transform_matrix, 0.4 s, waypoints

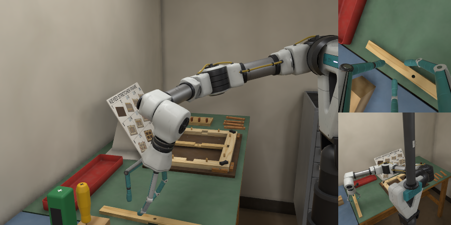R 617 182 54, 36 -8 -93, -90 21 -37, 52, tips 0 -32 200, 28 16 199, -28 16 200. Base. Camera 426 961 556, 12 -96 -27, -99 -12 -2
matrix: -0.226 -0.903 0.365 0.617 -0.974 0.210 -0.083 0.182 -0.002 -0.374 -0.928 0.054; gripper: 0.052; thumb: 0.000 -0.032 0.200; index: 0.028 0.016 0.199; middle: -0.028 0.016 0.200
base: 0.000 0.000 0.000

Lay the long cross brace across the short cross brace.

matrix: -0.226 -0.904 0.363 0.615 -0.974 0.210 -0.083 0.180 -0.001 -0.372 -0.928 0.014; index: 0.028 0.017 0.199; middle: -0.028 0.017 0.200
